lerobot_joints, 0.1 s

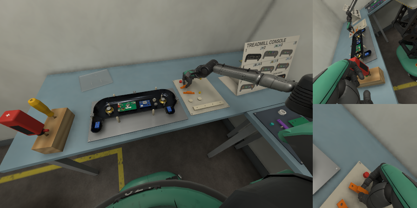R joints 71 61 -85 80 68 -36 19, 597 -355 20, 1 -1 -100, 99 15 1, 0, tips 15 35 124, 16 56 125, 7 44 68, -10 40 61, -21 40 55. L joints 43 108 -45 98 141 -78 -87, 342 460 223, -1 0 -100, -26 97 0, 16, tips 17 -25 107, 17 -68 108, 6 -43 74, -10 -41 66, -21 -39 59. Torso joints 274. Base. Head -15 47. Camera 117 -20 515, 59 -18 -79, -25 -97 2
{"right_j1.pos": 70.9, "right_j2.pos": 60.8, "right_j3.pos": -84.8, "right_j4.pos": 79.7, "right_j5.pos": 68.4, "right_j6.pos": -35.7, "right_j7.pos": 19.1, "right_grip.pos": 0, "right_thumb_x.pos": 14.9, "right_thumb_y.pos": 34.8, "right_thumb_z.pos": 123.7, "right_index_x.pos": 16.1, "right_index_y.pos": 56.1, "right_index_z.pos": 125.0, "right_middle_x.pos": 6.7, "right_middle_y.pos": 43.6, "right_middle_z.pos": 67.9, "right_ring_x.pos": -10.0, "right_ring_y.pos": 39.9, "right_ring_z.pos": 60.7, "right_little_x.pos": -21.0, "right_little_y.pos": 39.6, "right_little_z.pos": 54.6, "left_j1.pos": 42.7, "left_j2.pos": 108.5, "left_j3.pos": -45.5, "left_j4.pos": 97.8, "left_j5.pos": 141.2, "left_j6.pos": -78.1, "left_j7.pos": -87.3, "left_grip.pos": 16, "left_thumb_x.pos": 17.1, "left_thumb_y.pos": -25.2, "left_thumb_z.pos": 106.8, "left_index_x.pos": 17.1, "left_index_y.pos": -68.4, "left_index_z.pos": 107.6, "left_middle_x.pos": 6.2, "left_middle_y.pos": -43.3, "left_middle_z.pos": 73.7, "left_ring_x.pos": -9.7, "left_ring_y.pos": -40.6, "left_ring_z.pos": 66.3, "left_little_x.pos": -20.9, "left_little_y.pos": -38.7, "left_little_z.pos": 59.4, "t1.pos": 273.8, "forward.pos": 0.0, "left.pos": 0.0, "turn_left.pos": 0.0, "pan.pos": -14.8, "tilt.pos": 46.7}

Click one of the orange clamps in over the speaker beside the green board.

{"right_j1.pos": 72.0, "right_j2.pos": 61.7, "right_j3.pos": -84.1, "right_j4.pos": 81.2, "right_j5.pos": 68.8, "right_j6.pos": -37.5, "right_j7.pos": 19.0, "right_grip.pos": 0, "right_thumb_x.pos": 16.9, "right_thumb_y.pos": 51.4, "right_thumb_z.pos": 117.4, "right_index_x.pos": 19.1, "right_index_y.pos": 39.1, "right_index_z.pos": 118.0, "right_middle_x.pos": 6.7, "right_middle_y.pos": 43.6, "right_middle_z.pos": 64.9, "right_ring_x.pos": -9.9, "right_ring_y.pos": 40.9, "right_ring_z.pos": 57.7, "right_little_x.pos": -21.0, "right_little_y.pos": 40.6, "right_little_z.pos": 52.6, "left_j1.pos": 42.8, "left_j2.pos": 108.5, "left_j3.pos": -45.5, "left_j4.pos": 97.8, "left_j5.pos": 141.2, "left_j6.pos": -78.1, "left_j7.pos": -87.4, "left_grip.pos": 16, "left_thumb_x.pos": 17.1, "left_thumb_y.pos": -25.3, "left_thumb_z.pos": 106.8, "left_index_x.pos": 16.7, "left_index_y.pos": -68.4, "left_index_z.pos": 107.5, "left_middle_x.pos": 6.2, "left_middle_y.pos": -43.3, "left_middle_z.pos": 73.9, "left_ring_x.pos": -9.8, "left_ring_y.pos": -40.7, "left_ring_z.pos": 66.4, "left_little_x.pos": -20.6, "left_little_y.pos": -38.6, "left_little_z.pos": 59.3, "t1.pos": 273.9, "forward.pos": 0.0, "left.pos": 0.0, "turn_left.pos": 0.0, "pan.pos": -14.8, "tilt.pos": 46.7}
